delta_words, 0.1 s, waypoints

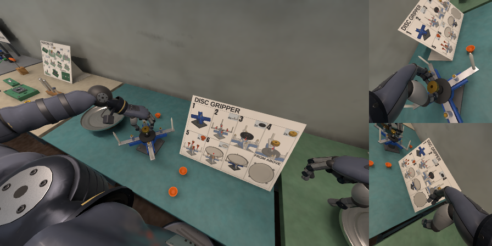R 337 338 105, 0 100 0, -26 0 96, 46, tips 15 16 124, 24 77 126, 6 77 125, -10 40 66, -22 39 59. L -182 445 394, 1 100 1, -94 1 -34, 29, tips 15 -25 124, 24 -69 125, 6 -68 126, -11 -43 56, -22 -42 51. Base. Head 30 46. Camera 584, 0 72 69, 100 0 0

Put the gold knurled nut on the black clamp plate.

R away 1 close 1t500500500i500500500m500500500r500500500l500500500 L down 6 tipaway 0 close 15t501487497i499506499m500507498r500500500l501500500 B500500500 E499500
